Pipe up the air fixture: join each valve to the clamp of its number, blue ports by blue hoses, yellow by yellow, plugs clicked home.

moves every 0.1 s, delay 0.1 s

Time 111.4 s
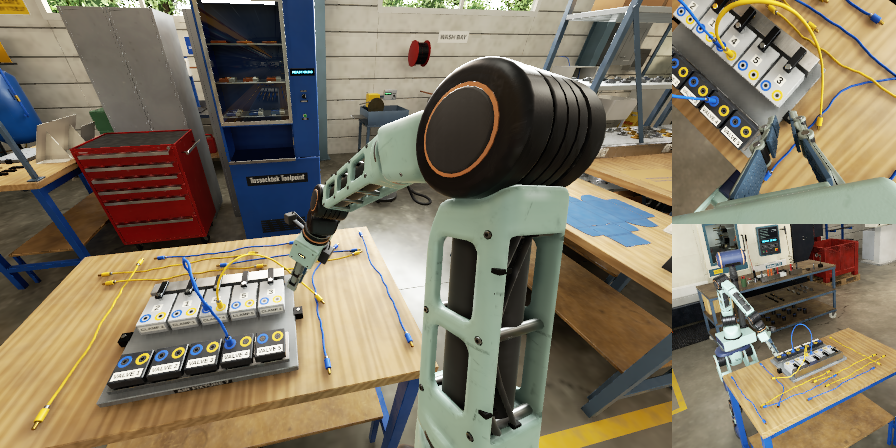C534 R479627373469594515543500590021e531513296 E488533

R521498504499502498500
R509499502
R503500501
hold
hold
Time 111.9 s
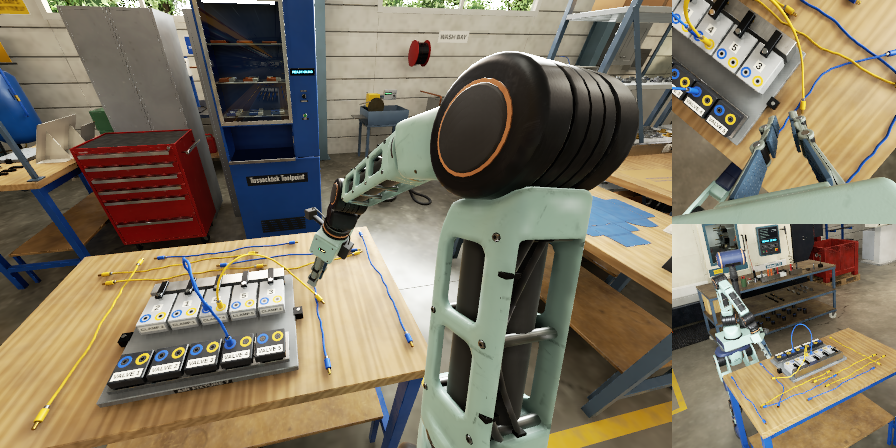C534 R487627374471595515546500589021e532513295 E488533

hold
B501504500
B503510500
B505516500
B507522500
B509527500
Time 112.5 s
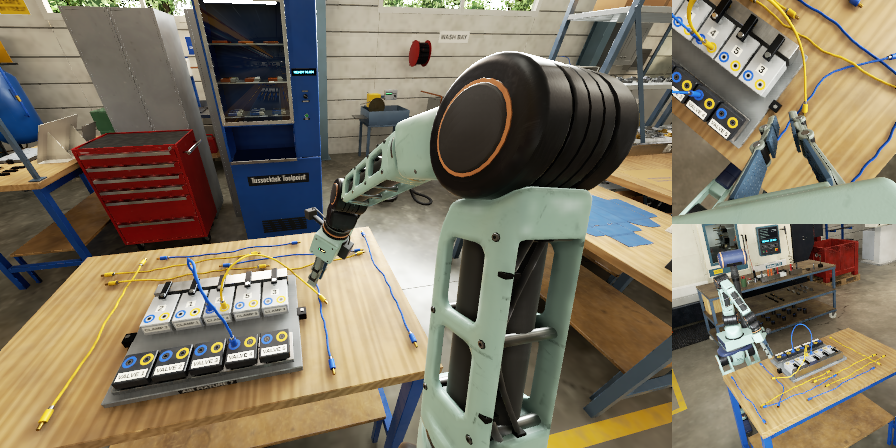C534 R487627374471595515546500589021e530513295 E488533

B511530500
B511533500
B511534499
B511534499
B511532500
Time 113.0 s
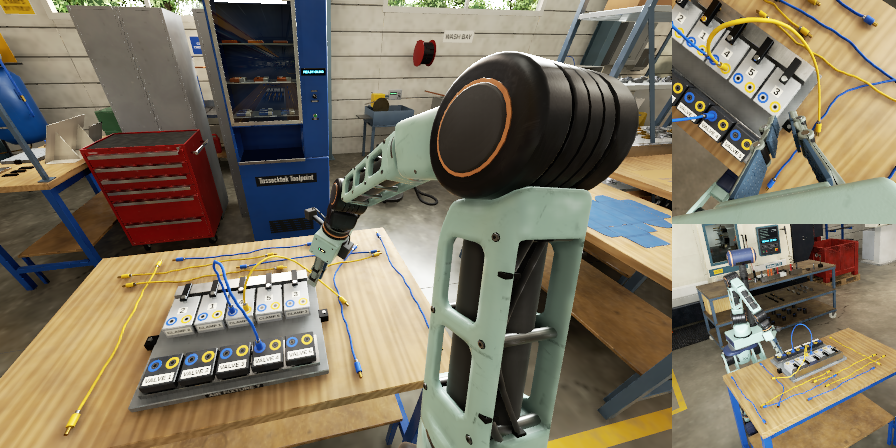C534 R487627374471595515546500589021e530513296 E488533

B510529500
B508524500
B506520500
B504514500
B502506500
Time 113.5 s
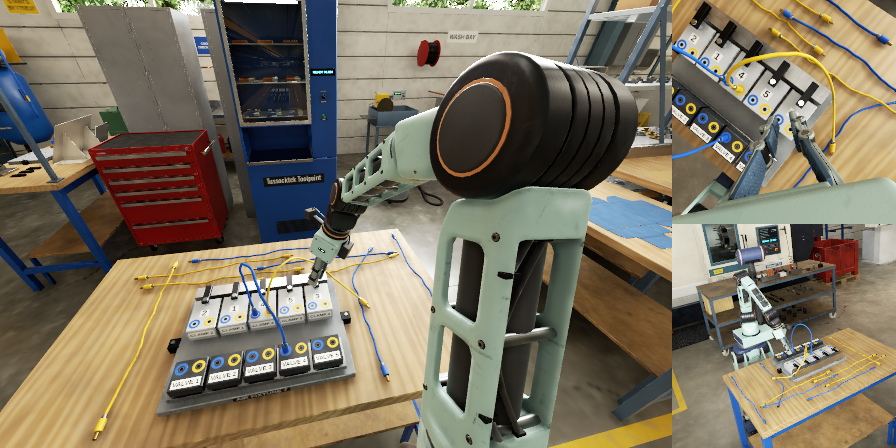C534 R487627374471595515546500589021e532513295 E488533

hold
hold
hold
hold
hold
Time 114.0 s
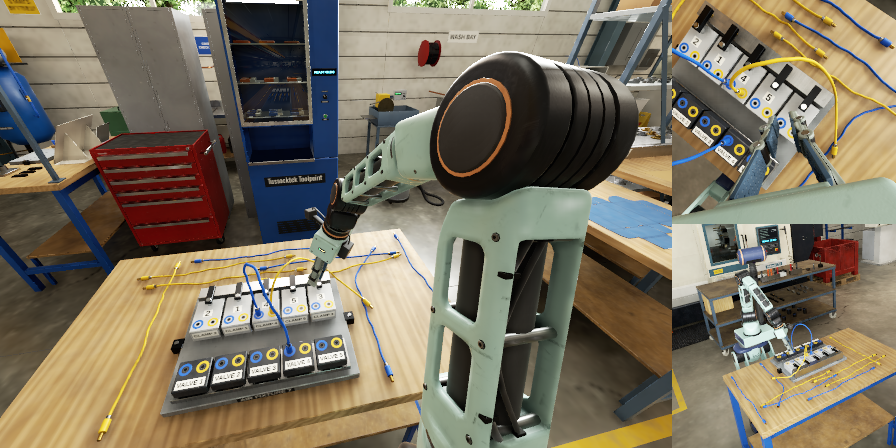C534 R487627374471595515546500589021e532513295 E488533

R507497502499500499500
R514494505498501497523
R522497509495503490500
R528503512491506484500
R531512516488508480500
